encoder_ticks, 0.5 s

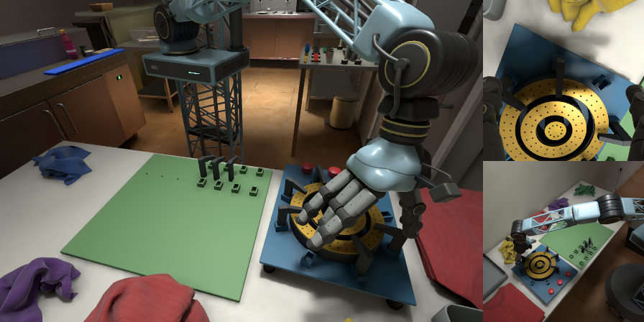R joints -73 68 -30 49 21 60 109, 548 811 170, 21 4 -98, 56 -83 9, 152, tips 0 -88 178, 30 115 165, 0 89 179, -30 114 165. Torso joints 575. Camera 889 744 533, -70 -39 -60, -47 88 -3
1215,2818,1709,2606,2283,2731,3286,152,0,-88,178,30,115,165,0,89,179,-30,114,165,575

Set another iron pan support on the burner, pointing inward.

1208,2777,1720,2683,2281,2697,3242,141,0,-82,176,30,125,157,0,80,177,-30,124,157,575
